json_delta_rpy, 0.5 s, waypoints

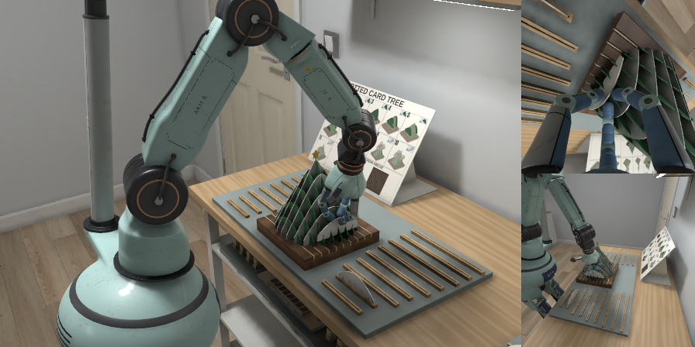R 400 -36 120, 0 27 -96, -2 96 27, 14, tips 0 -15 146, 13 8 147, -13 8 146. Base. Camera -313 -957 797, 43 79 -43, 86 -50 -5

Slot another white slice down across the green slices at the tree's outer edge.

{"arm": {"position": {"x": 0.8, "y": -3.7, "z": 7.3}, "rotation": {"roll": 6.6, "pitch": 0.4, "yaw": -0.8}, "index": {"index_x": 0.2, "index_y": 0.0, "index_z": 0.0}, "middle": {"middle_x": 0.6, "middle_y": -0.3, "middle_z": 0.3}}, "base": {"forward": 0.0, "left": 0.2, "turn_left": 0.0}}
